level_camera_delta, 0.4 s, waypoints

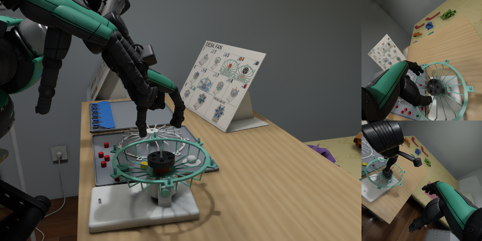R -114 120 409, 0 100 0, 92 0 40, 96, tips 15 -12 123, 21 106 124, 4 106 125, -13 107 122, -28 104 102. L -45 250 649, -2 100 2, -76 0 -65, 69, tips 15 -5 124, 24 -89 125, 6 -89 125, -10 -40 66, -21 -39 60. Base. Camera 442, 0 34 94, 100 1 0

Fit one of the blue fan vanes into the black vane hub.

R500500500t500500500i500500500r500500500 L499499500500500500501t500500500i500500500m500500500r500500500l500500500 B496482500
